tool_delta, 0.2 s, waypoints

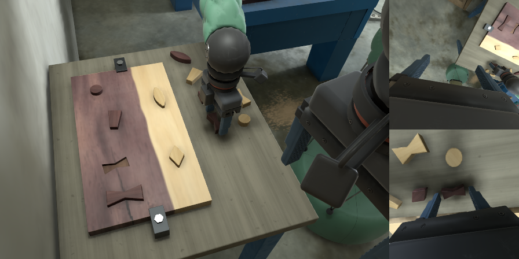R 83 625 524, 0 100 0, 38 0 -92, 68. L 149 299 149, 0 100 0, -46 0 89, 110. Camera 653, 4 79 61, 100 -5 0

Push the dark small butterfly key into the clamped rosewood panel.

R500500506500500500500 L500500500500500500500
